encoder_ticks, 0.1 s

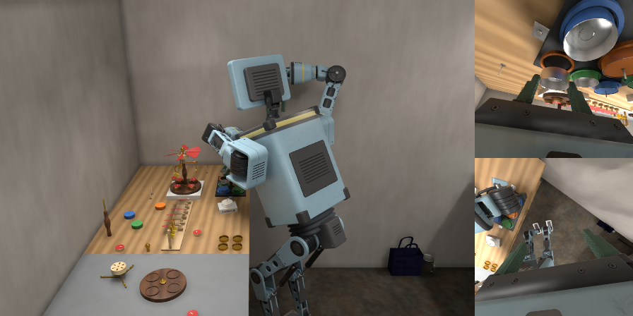R joints 25 137 36 117 145 -89 43, 341 -265 1187, 0 0 -100, 0 -100 0, 110. L joints 125 -13 -116 76 85 -98 -30, 498 -14 862, 28 55 -78, -89 46 0, 55. Torso joints 391. Base. Camera -1080 1307 1779, 69 -62 -38, -68 -74 -3
2329,3612,2455,3375,3692,1038,2543,110,3473,1895,725,2913,3015,930,1711,55,391,0,0,2048

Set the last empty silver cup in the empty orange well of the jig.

2328,3612,2455,3375,3692,1038,2543,110,3468,1894,722,2910,3011,933,1712,53,391,0,0,2048
